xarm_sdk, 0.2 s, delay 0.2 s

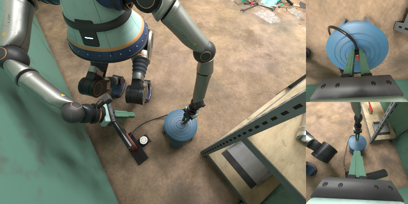R 363 208 550, -38 60 -71, 84 53 1, 0. L 204 474 188, 13 -12 -98, 70 71 0, 13. Camera 566 363 1117, -44 -12 -89, -21 98 -3
right.set_servo_cartesian([363.1, 208.2, 550.2, 179.5, -45.1, 122.7])
right.set_gripper_position(0)
left.set_servo_cartesian([203.6, 474.4, 188.0, 179.8, 10.3, 135.5])
left.set_gripper_position(135)

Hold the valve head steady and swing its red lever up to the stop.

left.set_servo_cartesian([209.3, 466.8, 232.5, 179.7, 11.0, 135.2])
left.set_gripper_position(4)
